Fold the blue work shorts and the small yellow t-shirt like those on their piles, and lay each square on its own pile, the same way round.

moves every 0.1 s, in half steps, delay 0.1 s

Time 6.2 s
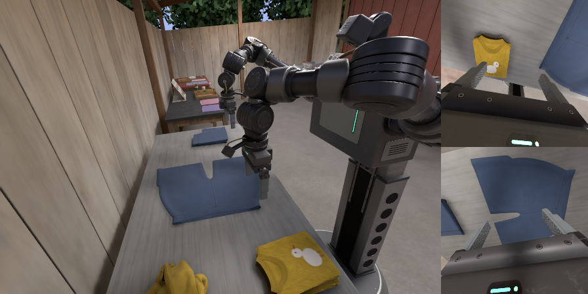C527 R505595497500600500521500402110e541513547 L519600376500600500478500598110e566520337

hold
B500500498
B500500493
B500500485
B500500476
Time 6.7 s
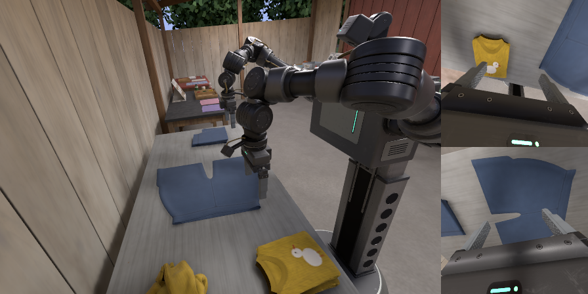C527 R506595499500600500520500402110e541513547 L519600378500600500480500598110e565520338

R501500504 B500500469
B500500462
L499500504 B500500455
B500500449
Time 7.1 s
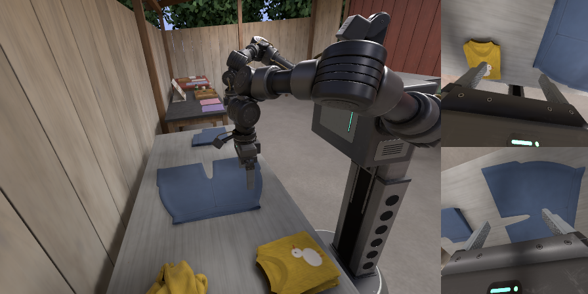C527 R512595513500600500510500401110e551513556 L512600390500600500489500599110e556520345

B500500444
R502500501 B500500437
L501498503 B500500433
R501500503 B500500427
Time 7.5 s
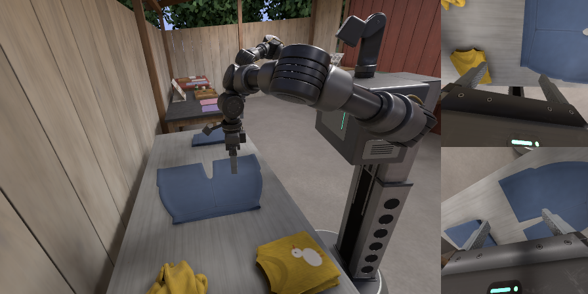C527 R525595534500600500493500400110e570513570 L504601414500600500507500600110e540520361

B500500424
B500500420
B500500419
R503498499 B500500417
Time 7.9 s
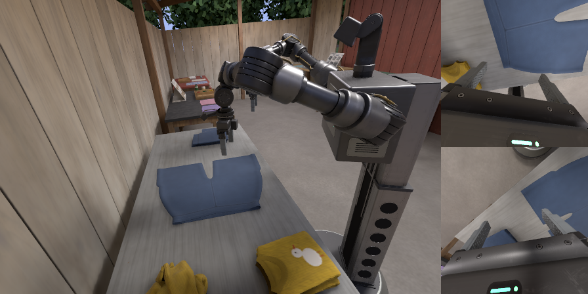C527 R548595559500600500470500404110e599513583 L500600447500600500529500596110e523520386

R503498499 B500500415
B500500415
B500500416
B500500415
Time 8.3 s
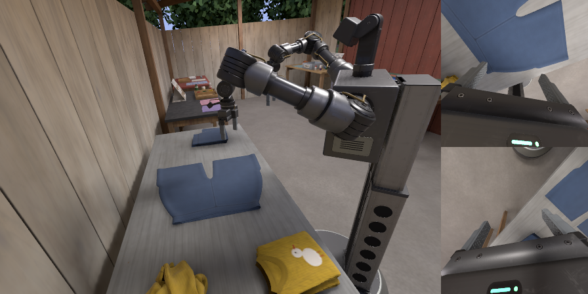C527 R579595579500600500448500415110e634513589 L505600482500600500552500585110e512520418

B500500418
B500500421
B500500422
B500500426
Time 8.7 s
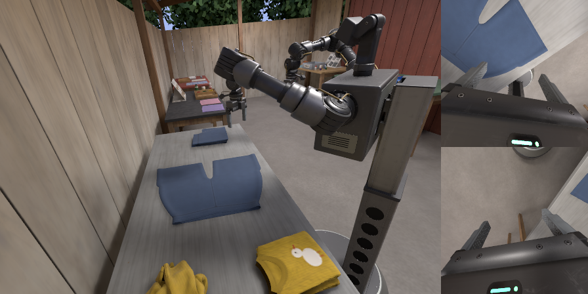C527 R613595590500600500428500430110e669513587 L517600514500600500571500570110e509520450

B500500432
B500500436
B500500442
L499500497 B500500446
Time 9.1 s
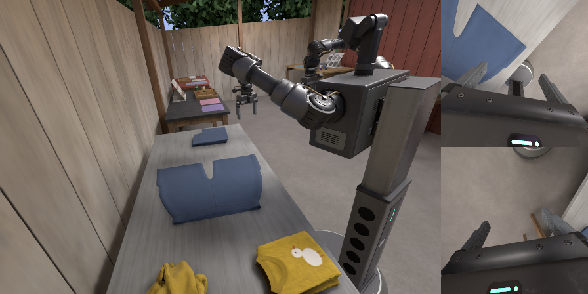C527 R642595593500600500416500446110e697513579 L533600538500600500584500554110e512520478

R498500499 B500500454
B500500461
B500500467
R496498499 L496500499 B500500474
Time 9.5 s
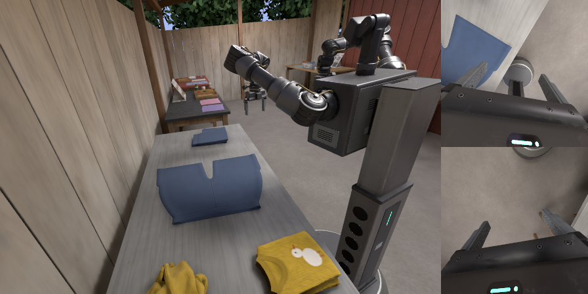C527 R661595592500600500409500458110e716513569 L546600552500600500590500543110e518520496

B500500482
R496500499 L497500497 B500500490
B502500497
B509500500
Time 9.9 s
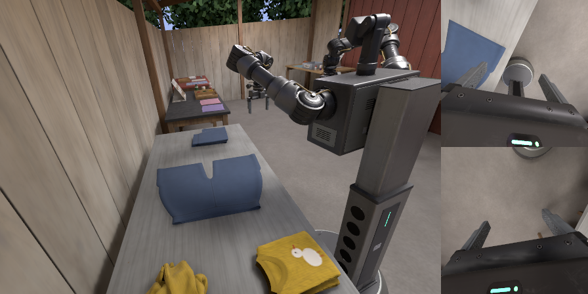C527 R668595591500600500408500462110e722513565 L551600556500600500592500538110e521520503

B520500501
R498502506 B532500500
B542500500
B552500500
